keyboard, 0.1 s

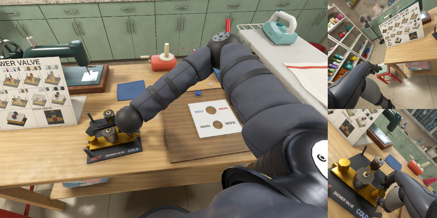R -141 517 326, 0 100 0, -35 0 94, 21, tips 14 27 124, 24 63 125, 5 62 125, -9 40 59, -21 40 54. L -524 280 -102, 0 100 0, 65 0 -76, 96, tips 15 12 123, 21 -106 124, 4 -106 125, -13 -107 122, -28 -104 102. Base. Head -30 50. Camera 594, 0 77 64, 100 0 0

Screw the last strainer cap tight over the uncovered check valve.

R> w1 e10 x15
